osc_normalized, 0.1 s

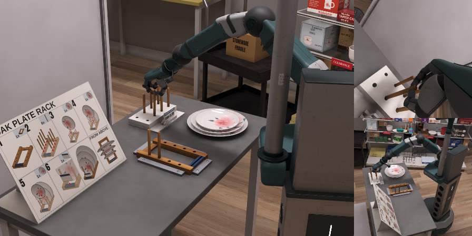R 445 596 119, 20 2 -98, 37 92 10, 0, tips 18 35 105, 19 55 107, 7 44 71. Base. Camera -1357 308 939, 89 10 -45, 11 -99 0

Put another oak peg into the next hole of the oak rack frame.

[-0.085, -0.023, 0.054, 0.001, 0.000, 0.022, 1.00, 0.000, 0.000, 0.000, 0.000, 0.000, 0.000, 0.000, 0.000, 0.000, 0.000, 0.000, 0.000]
